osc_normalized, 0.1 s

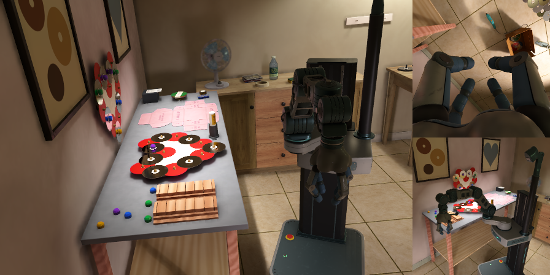R 627 50 195, 0 0 -100, 78 63 0, 41, tips 0 -30 157, 30 0 157, 0 30 157, -31 0 157. Base. Camera 1536 79 793, -83 -37 -41, -36 93 -9

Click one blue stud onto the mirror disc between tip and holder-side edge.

[0.000, 0.000, 0.000, 0.000, 0.000, 0.000, 0.48, 0.000, 0.000, 0.000, 0.000, 0.000, 0.000, 0.000, 0.000, 0.000, 0.000, 0.000, 0.000, 0.069, -0.002, -0.094]
